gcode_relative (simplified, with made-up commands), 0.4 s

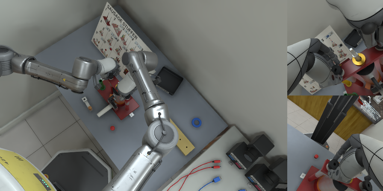R 582 12 262, 0 -1 -100, -98 18 0, 16, tips 15 30 134, 16 74 135, 7 48 67, -11 47 60. L 604 141 261, 0 1 -100, -98 19 0, 27, tips 15 -28 134, 26 -71 135, 7 -70 135, -12 -46 60. Base. Camera 321 -218 1340, 27 15 -95, 65 -76 7

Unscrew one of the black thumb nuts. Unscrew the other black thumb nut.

T1 G91 G1 X0.6 Y-0.6 Z0.9 A0.0 B-0.1 C-44.0 S21.1
T1 M100 (thumb) -0.5 -3.2 0.0
T1 M100 (index) 0.1 3.7 0.0
T1 M100 (middle) 0.0 -1.0 3.0
T1 M100 (ring) 0.0 -1.1 2.0
T2 G91 G1 X-1.0 Y0.0 Z-0.9 A-0.3 B0.4 C-44.7 S39.2
T2 M100 (thumb) -1.1 5.5 1.0
T2 M100 (index) -0.1 -3.3 0.0
T2 M100 (middle) -0.1 -8.0 0.1
T2 M100 (ring) 1.1 3.0 9.3
